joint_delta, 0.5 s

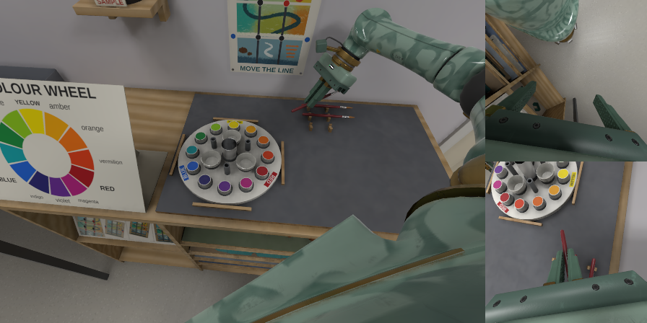R joints 55 69 -49 70 137 -98 125, 482 -469 913, 10 49 -87, 98 -20 0, 8. L joints -24 12 -2 110 34 -84 40, 223 275 625, 10 -2 -100, -16 99 -3, 110. Torso joints 321. Base. Head -30 55. Camera 134 -36 1346, 50 -29 -82, -50 -87 0

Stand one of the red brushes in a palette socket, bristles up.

R652372435514389315544492 L500500500500500501500500 B500500500 E501500
